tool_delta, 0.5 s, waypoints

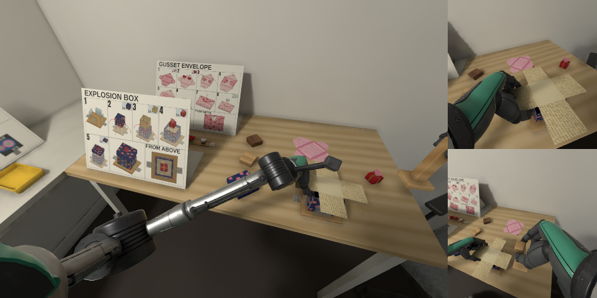R 439 252 272, -59 80 14, 25 2 97, 9, tips 15 28 124, 16 60 126, 6 45 63, -10 43 56, -22 41 51. L 235 443 330, 50 86 -8, -25 6 -97, 30, tips 15 -15 124, 15 -78 125, 6 -44 73, -10 -41 64, -21 -39 59. Base. Camera 526, -2 67 74, 100 3 0

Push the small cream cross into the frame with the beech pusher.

R500500500500500500491t502516496i503483494m500500500r500500500l501499501 L494500510500500500502t500502500i500499500m500500500r500500500l500500500 B500500499
